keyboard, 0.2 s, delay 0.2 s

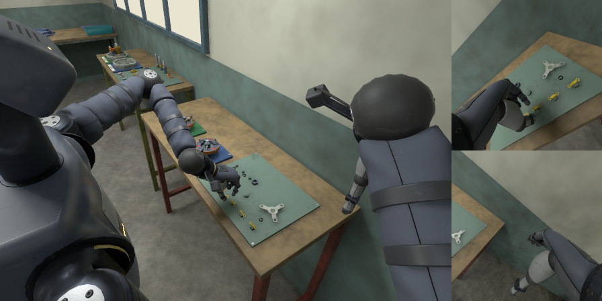R 247 316 303, 0 100 0, 83 0 56, 96, tips 15 -12 123, 21 106 124, 4 106 125, -13 107 122, -28 104 102. L 12 621 586, 6 100 3, -85 7 -52, 11, tips 15 -27 124, 15 -62 125, 7 -43 74, -10 -41 66, -21 -39 60. Base. Camera 672, 0 60 80, 100 0 0

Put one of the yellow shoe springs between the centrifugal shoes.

L> d3 f3 x4 thumb 0 -1 0
